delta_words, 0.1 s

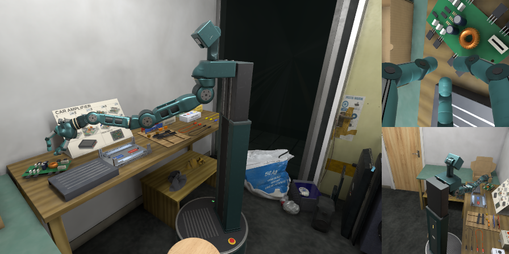R -676 453 879, -56 79 -25, 72 61 33, 24, tips 0 -21 152, 18 10 153, -17 10 153. Base. Camera 1422, 0 35 94, 100 0 0

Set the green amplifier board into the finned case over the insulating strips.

R down 21 open 1t500500500i500500500m499500500 B500500500
